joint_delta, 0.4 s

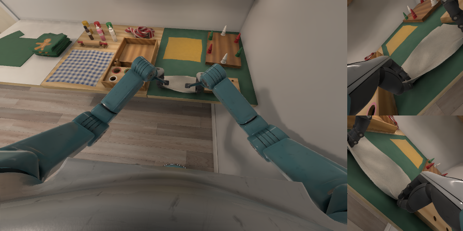R joints 46 13 -44 91 9 -81 42, 581 -85 17, 0 0 -100, 100 3 0, 0, tips 15 31 124, 21 45 124, 4 46 124. L joints 44 15 -37 91 14 -77 31, 593 121 17, 0 0 -100, -99 11 0, 0, tips 16 -35 124, 21 -50 125, 4 -47 125. Torso joints 241. Base. Camera 158 6 515, 45 4 -89, 10 -100 0

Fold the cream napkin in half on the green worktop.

R496502500513498491503535t500490500i500527501m500525501 L494504501516499491503536t499514500i500478500m500474501 B500500500
